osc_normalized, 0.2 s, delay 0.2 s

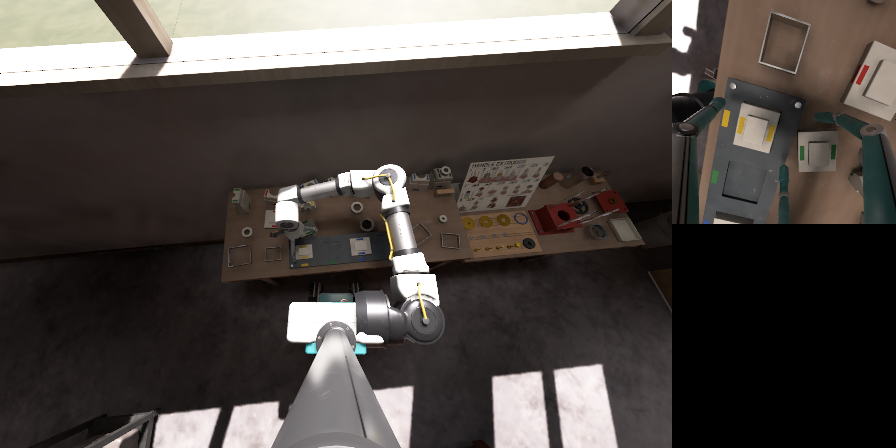R 347 171 59, -1 0 -100, 99 -13 -1, 134, tips 0 -103 197, 51 30 200, -51 29 200. Base. Camera 46 -2 1060, 36 0 -93, 1 -100 0

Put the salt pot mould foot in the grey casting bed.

[0.009, 0.007, 0.008, 0.001, 0.001, -0.021, -0.53, 0.000, 0.000, 0.000, 0.000, 0.000, 0.000, 0.000, 0.000, 0.000, 0.000, 0.000, 0.000]
